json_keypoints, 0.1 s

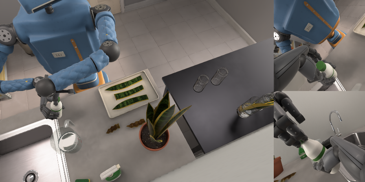R 456 -103 270, 62 71 -33, 78 -53 33, 32, tips 17 21 123, 25 67 124, 6 70 124, -15 75 120. L 429 -82 359, 19 -28 -94, 98 9 18, 46, tips 17 -15 123, 26 -78 124, 6 -78 124, -13 -40 66. Camera 893 224 1134, -45 11 -89, 27 96 -1
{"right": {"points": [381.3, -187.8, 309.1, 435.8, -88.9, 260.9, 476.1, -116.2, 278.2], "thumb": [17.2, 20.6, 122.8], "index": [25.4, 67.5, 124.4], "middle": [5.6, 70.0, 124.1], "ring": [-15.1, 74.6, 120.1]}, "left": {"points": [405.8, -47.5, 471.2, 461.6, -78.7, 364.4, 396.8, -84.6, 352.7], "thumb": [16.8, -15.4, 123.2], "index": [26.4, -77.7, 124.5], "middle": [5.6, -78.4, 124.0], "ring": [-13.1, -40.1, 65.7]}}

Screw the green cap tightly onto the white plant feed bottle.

{"right": {"points": [381.2, -187.9, 309.4, 441.5, -93.0, 263.4, 470.3, -112.5, 275.8], "thumb": [21.2, 47.5, 116.1], "index": [24.5, 52.3, 119.5], "middle": [5.6, 63.3, 122.7], "ring": [-15.1, 71.3, 120.3]}, "left": {"points": [405.8, -47.4, 471.4, 461.5, -78.6, 364.6, 397.0, -84.5, 353.0], "thumb": [16.6, -15.9, 123.2], "index": [26.6, -77.1, 124.7], "middle": [5.6, -78.1, 123.9], "ring": [-13.1, -40.5, 66.8]}}
